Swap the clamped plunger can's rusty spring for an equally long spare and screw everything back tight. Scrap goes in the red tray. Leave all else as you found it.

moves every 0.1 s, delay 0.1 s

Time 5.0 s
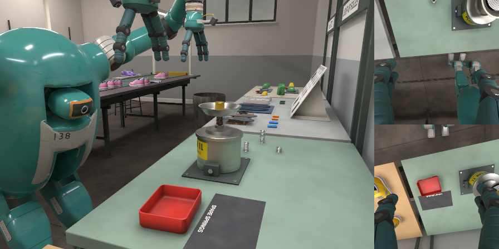C513 R477494409500600500548500588126t500425646i512574647m488574647e420450361 L507496506501600500451500413126t500575645i512426647m488426647e480467569

hold
B502502505
B507506517
B514511533
B520516548
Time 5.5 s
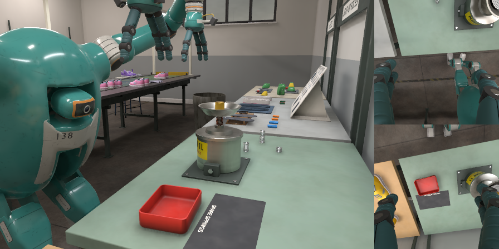C513 R483494414501600500544500590126t500425646i512574647m488574647e429450363 L508496512501600500456500410126t500575645i512426647m488426647e479467574

B524520559
B527523566
B528524568
B527523566
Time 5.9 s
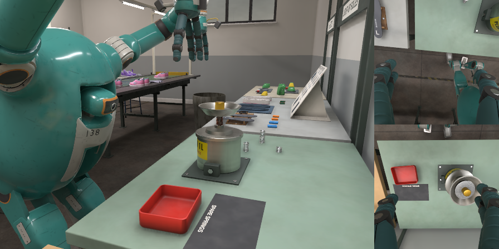C513 R507494437500600500526500597126t500425646i512574647m488574647e463450377 L513496539501600500474500403126t500575645i512426647m488426647e471467594

B523520559
B519516548
B513512534
B507506517
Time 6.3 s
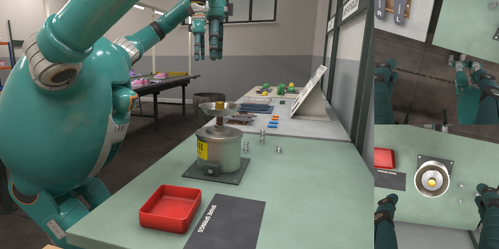C513 R522494460500600500510500599126t500425646i512574647m488574647e487450392 L512497561501600500489500401126t500575645i512426647m488426647e463467607

hold
hold
hold
hold
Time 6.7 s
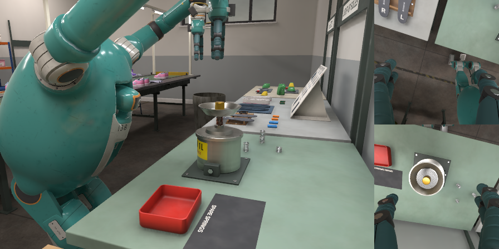C513 R522494459500600500510500599126t500425646i512574647m488574647e488450393 L512496560501600500489500401126t500575645i512426647m488426647e462467608

hold
hold
hold
hold
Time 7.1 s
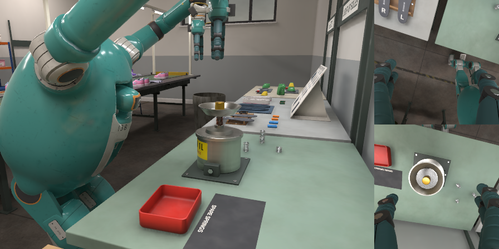C513 R522494459500600500510500599126t500425646i512574647m488574647e488450393 L512496560501600500489500401126t500575645i512426647m488426647e463467608

hold
R500501500500505500500t500505500i500495500m500495500
R500503499500513500500t500512500i500488500m500488500
R501505497500523500500
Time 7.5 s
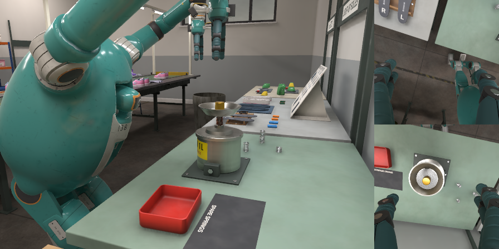C513 R522495459500600500519500598121t500430646i512568647m488568647e488450393 L512496560501600500489500401126t500575645i512426647m488426647e463467608

R501507496500533500500t500510499i500490499m500490499
R501508496500542500500t500507500i500489500m500489500e493493497
R500509496500547500500t500506500i500489500m500489500e492491497
R500510495500549500500t500506500i500488500m500488500e493492498
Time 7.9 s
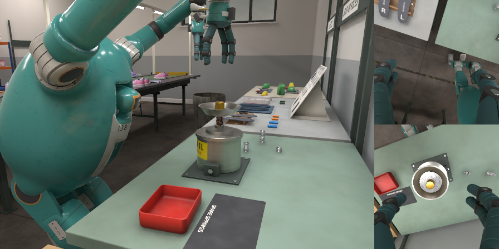C513 R522499457500600500577500564093t500442646i512553647m488553647e486448392 L512496560501600500489500401126t500575645i512426647m488426647e463467608

R501510494500550500500t500506500i500489500m500489500e493493497
R501511494500550501500t500507500i500488500m500488500e494494498
R501510495500550500500t500508500i500488500m500488500e493493499
R501510496500550500500t500509500i500488500m500488500e493493499
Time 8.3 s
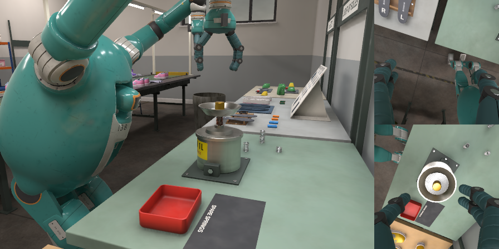C513 R523503455500600500600500503075t500449646i512541647m488541647e483445391 L512496560501600500489500401126t500575645i512426647m488426647e463467608

R501510496500550500500t500509500i500488500m500488500e493493499
R501509495500550500500t500509500i500488500m500488500e496497498
R501511494500549500500t500509500i500495500m500495500e499501496
R501509495500545500500t500511500i500494500m500494500
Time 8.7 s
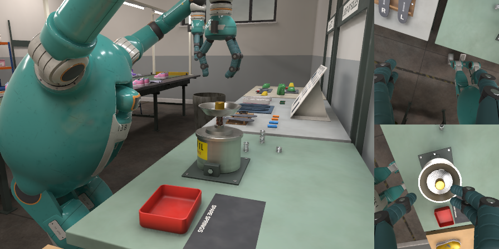C513 R523507453500600500575500434051t500460646i512528647m488528647e481444390 L512496560501600500489500401126t500575645i512426647m488426647e463467608

R501507496500538500500t500512500e499500498
R500506497500527500500t500505500i500499500m500499500e502504497
R500504498500517500500t500508498i500492498m500492498e502504497
R501501499500509500500t500504500i500499500m500499500
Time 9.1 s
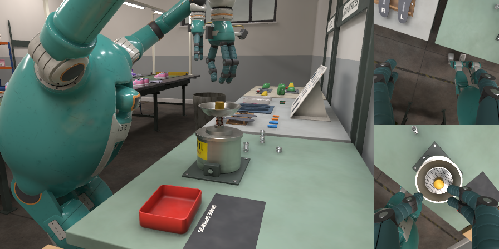C513 R523510451500600500541500409038t500470646i512525647m488525647e481444389 L512496560501600500489500401126t500575645i512426647m488426647e462467608

Rt500508498i500495499m500495499
Rt500514496i500491497m500491497
Rt500500501i500502500m500502500
R500501500t500496502
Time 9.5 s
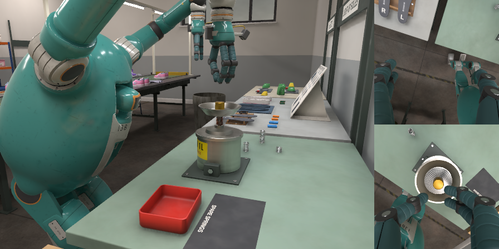C513 R524510451500600500538500408023t500479644i512519645m488519645e481444389 L512496560501600500489500401126t500575645i512426647m488426647e463467608

R500503500i500507502m500507502
R500506500
R499510500t500499500
R499515499
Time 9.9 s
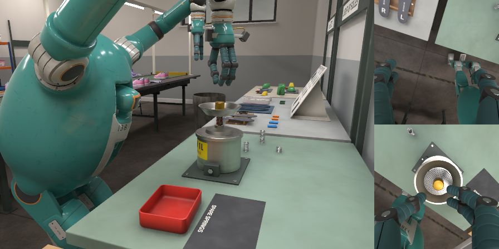C513 R523513451500600500538500408034t500474646i512524646m488524646e482445389 L512496560501600500489500401126t500575645i512426647m488426647e463467608

R500519499
R500521499
R499521500
R500520500499500500500
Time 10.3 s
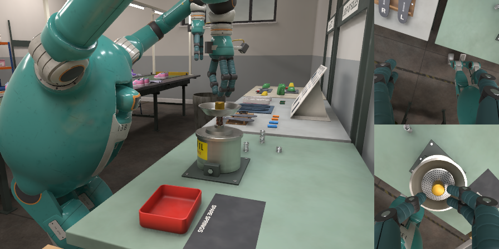C513 R523521451500600500538500408034t500474646i512525647m488525647e484448388 L512496560501600500489500401126t500575645i512426647m488426647e463467608

R500517500
R500514500
R500510500
R500506500
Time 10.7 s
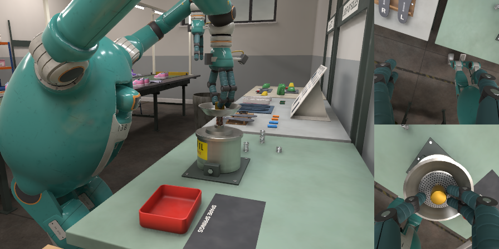C513 R523527451500600499538499408034t500474646i512525647m488525647e486450388 L512496560501600500489500401126t500575645i512426647m488426647e463467608

R500503500
hold
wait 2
Rt500509500i500492500m500492500
Rt500512500i500488500m500488500
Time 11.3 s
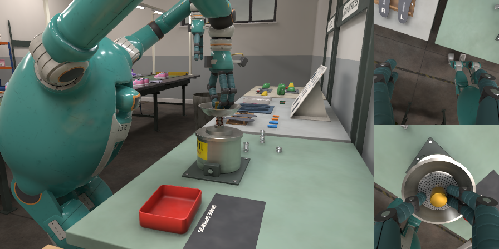C513 R523528451500600499538499408033t500474646i512524647m488524647e486451388 L512496560501600500489500401126t500575645i512426647m488426647e463467608

Rt500503499i500498499m500498499
Rt500510496i500491497m500492497
Rt500521489i500484493m500484493
Rt500528485i500477490m500477490
hold
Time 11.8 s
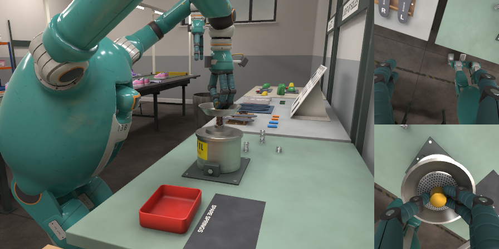C513 R523528451500600499538499408017t500483644i512518646m488518646e486451388 L512496560501600500489500401126t500575645i512426647m488426647e463467608

R500499500t500527486i500477490m500477490
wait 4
R500498500
hold
hold
R500498500500498500500e498497501
R501498500500495500500
R501498500500492500500
R501498500501489500500
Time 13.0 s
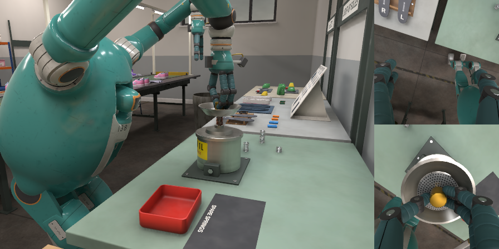C513 R523528451500600499546499411017t500483644i512518646m488517646e486451389 L512496560501600500489500401126t500575645i512426647m488426647e463468608

R501498500501486500500
R501498500500482500500
R501498501500478500500
R501498501500473500500e502504498
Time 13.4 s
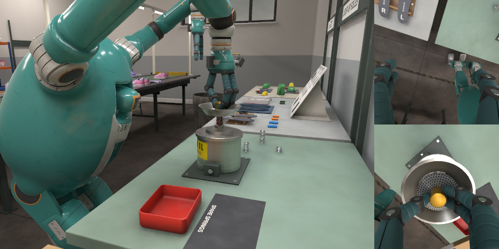C513 R523528451500600499569500427017t500483644i512517646m488517646e487453387 L512496560501600500489500401126t500575645i512426647m488426647e463468608

R501498500501466500500
R500498500501459500500
R500498500501452500500e503508496
R500498500500447500500
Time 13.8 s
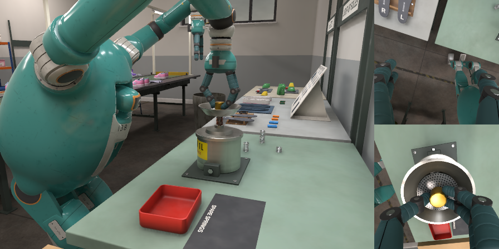C513 R523528450500600500599500483017t500483644i512517646m488517646e488456385 L512496560501600500489500401126t500575645i512426647m488426647e463467608

R500498500500445500500
R500498500501445500500e503510495
R500498500501445500500
R500498500500445500500
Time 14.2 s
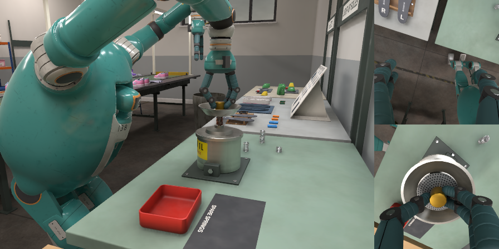C513 R523528450500600500586500552017t500483644i512517646m488517646e490460383 L512496560501600500489500401126t500575645i512426647m488426647e463468608

R500498500500445501500e503509496
R500498500500445501500
R500498500500445500500
R500498500500446500500e502508497
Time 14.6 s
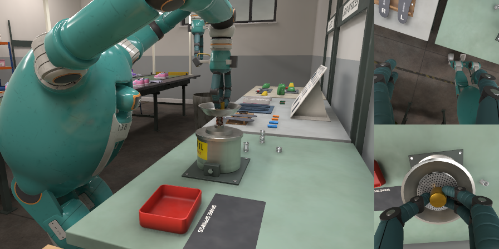C513 R523528450500600500510500599017t500483644i512517646m488517646e491465382 L512496560501600500489500401126t500575645i512426647m488426647e462467608

R500498500500446500500
R500498499500445501500e502507498
R500498499500445501500
R500498499500446500500
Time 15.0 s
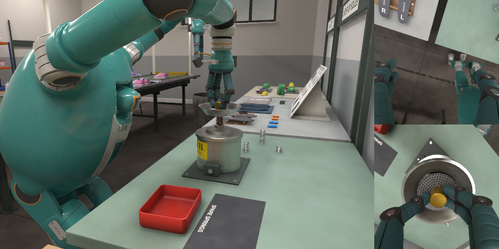C513 R524528450500600500443500582017t500483644i512517646m488517646e492469381 L512496560501600500489500401126t500575645i512426647m488426647e463468608

R500498499500446500500e502506499
R500498499500445500500
R500498499500445500500
R500498499500446500500e502507499
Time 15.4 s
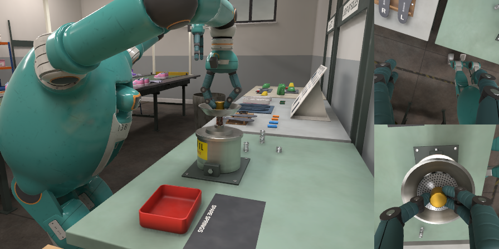C513 R524528450500600500400500504017t500483644i512517646m488517646e494473381 L512496561501600500489500401126t500575645i512426647m488426647e462467608

R500498499500446500500
R500498499499447500500
R501498499499452500500e502506500
R501498499500461500500
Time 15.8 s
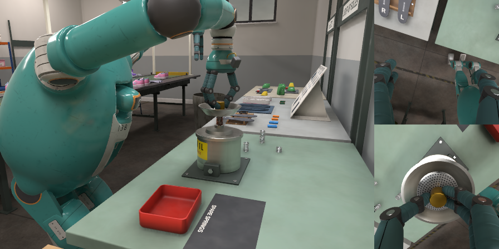C513 R524528451500600500424500435017t500483644i512517646m488517646e495476381 L512496560501600500489500401126t500575645i512426647m488426647e462467608

R501498499500478500500
hold
R501498498
hold
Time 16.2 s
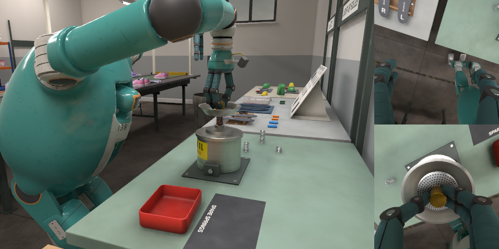C513 R524528451500600500433500426017t500483644i512517646m488517646e495477381 L512496560501600500489500401126t500575645i512426647m488426647e462467608

Rt500521490i500483493m500483493
Rt500507497i500494498m500494498
Rt500499500i500501500m500501500
R501498499500506500500t500498500i500502500m500502500
R501499499500514500500t500498500i500503500m500503500
R500500499499528500500e498493500
R499500500499541500500
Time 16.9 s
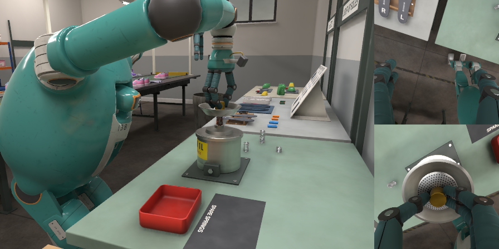C513 R524527450500600500422500437023t500480645i512520646m488521646e495476381 L512496560501600500489500401126t500575645i512426647m488426647e462467608

R499500500500550500500
R500500500500554500500t500499500i500501500e497490500
R500500499500556500500
R499499499499557499500t500499500
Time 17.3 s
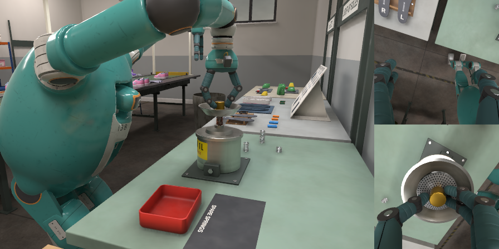C513 R524527450500600500402500518025t500479645i512521646m488521646e494472381 L512496560501600500489500401126t500575645i512426647m488426647e463467608

R499499499499557500500t500498500i500501500m500501500e497491501
R500499500500558500500t500498501
R500500500500557500500i500501501e496489501
R499501500500557500500m500501501
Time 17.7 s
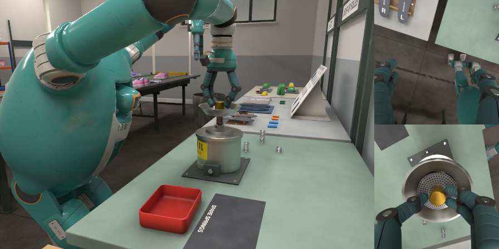C513 R524527450499600500449500586028t500477645i512522646m488522646e492468382 L512496560501600500489500401126t500575645i512426647m488426647e462467608

R499499500500557499500t500499500i500501500
R499499500500557500500e496491501
R499499500500557500500
R499499500499557500500e496488504
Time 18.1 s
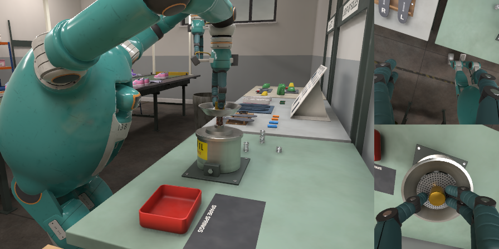C513 R524527450500600500521500598030t500476645i512523646m488523647e491464382 L512497560501600500489500401126t500575645i512426647m488426647e463468608

R499498501499557500500
R499500501500557500500
R500500501500557500500e496489503
R500500500500557500500
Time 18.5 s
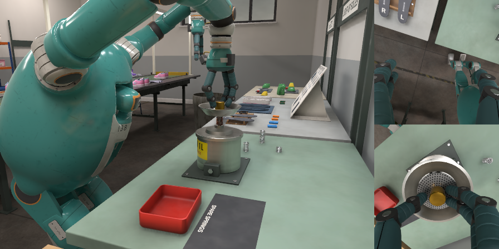C513 R523527450499600500592501538030t500476645i512523646m488523647e489459384 L512496560501600500489500401126t500575645i512426647m488426647e463467608

R500499501500557499500e495487505
R500500501499557500500
R500499501500557500500e495487507
R500500501500556500500
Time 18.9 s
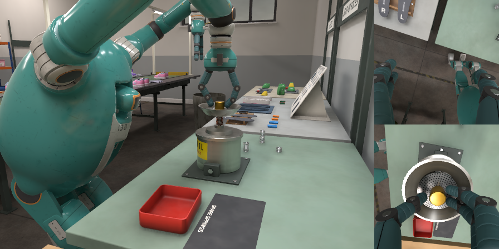C513 R523527450500600499594500465030t500476645i512523646m488523647e487454386 L512496560501600500489500401126t500575645i512426647m488426647e463467608

R500500501500551500500
R501500501499544500500
R500499500500526500500e497492505
R500500500500509500500
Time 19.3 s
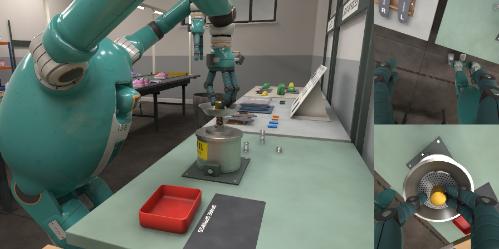C513 R523527451500600499549500413030t500476645i512523646m488523647e486450388 L512496560501600500489500401126t500575645i512426647m488426647e462467608

hold
hold
hold
R500499500
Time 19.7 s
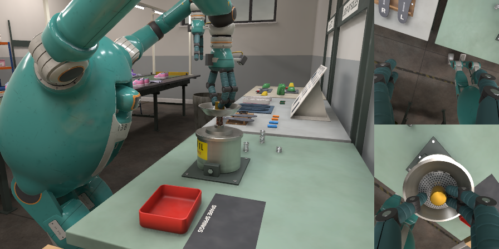C513 R523527451500600500546500411030t500476645i512523646m488523647e486450388 L512496560501600500489500401126t500575645i512426647m488426647e462467608

Rt500508500i500493500m500494499
Rt500511500i500490500
Rt500507500
Rt500501500i500499500m500499500
Rt500511495i500492496m500491497
